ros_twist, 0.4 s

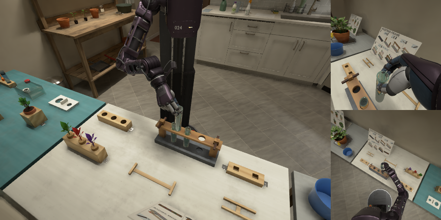R 532 -75 287, 5 54 -84, 100 -6 2, 24, tips 13 22 104, 20 58 105, 5 58 105, -9 35 47, -18 34 43. Base. Camera 1035 -156 724, -75 5 -66, 7 100 0

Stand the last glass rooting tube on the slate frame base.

twist: {linear: {x: 0.032, y: 0.202, z: -0.046}, angular: {x: 0.00, y: -0.02, z: 0.41}}
gripper: {position: 0.009}
thumb: {thumb_x: 0.000, thumb_y: 0.000, thumb_z: 0.000}
index: {index_x: 0.000, index_y: 0.000, index_z: 0.000}
middle: {middle_x: 0.000, middle_y: 0.000, middle_z: 0.000}
ring: {ring_x: 0.000, ring_y: 0.000, ring_z: 0.000}
little: {little_x: 0.000, little_y: 0.000, little_z: 0.000}
cmd_vel: {linear: {x: 0.000, y: 0.000}, angular: {z: 0.000}}
